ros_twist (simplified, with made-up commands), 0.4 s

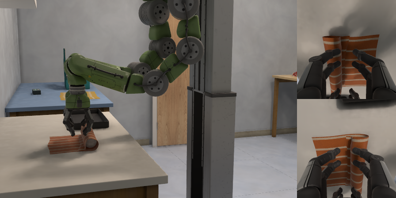R 457 -96 68, 0 0 -100, -100 1 0, 29, tips 18 -23 147, 18 23 147, -18 25 147, -18 -23 146. L 462 62 67, 0 0 -100, 100 -2 0, 29, tips 18 23 147, 18 -23 146, -18 -23 147, -18 23 147. Base. Camera 545 1453 407, -25 -96 -15, -97 25 0

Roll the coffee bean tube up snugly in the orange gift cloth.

right_twist: {linear: {x: -0.177, y: 0.042, z: 0.032}, angular: {x: 0.00, y: 0.00, z: 0.00}}
right_gripper: {position: 0.028}
right_thumb: {thumb_x: 0.000, thumb_y: 0.000, thumb_z: 0.000}
right_index: {index_x: 0.000, index_y: 0.000, index_z: 0.000}
right_middle: {middle_x: 0.000, middle_y: -0.006, middle_z: 0.000}
right_ring: {ring_x: 0.000, ring_y: 0.000, ring_z: 0.000}
left_twist: {linear: {x: -0.181, y: -0.034, z: 0.033}, angular: {x: 0.00, y: 0.00, z: 0.00}}
left_gripper: {position: 0.028}
left_thumb: {thumb_x: 0.000, thumb_y: 0.000, thumb_z: 0.000}
left_index: {index_x: 0.000, index_y: 0.000, index_z: 0.000}
left_middle: {middle_x: 0.000, middle_y: 0.000, middle_z: 0.000}
left_ring: {ring_x: 0.000, ring_y: 0.000, ring_z: 0.000}
cmd_vel: {linear: {x: 0.000, y: 0.000}, angular: {z: 0.000}}
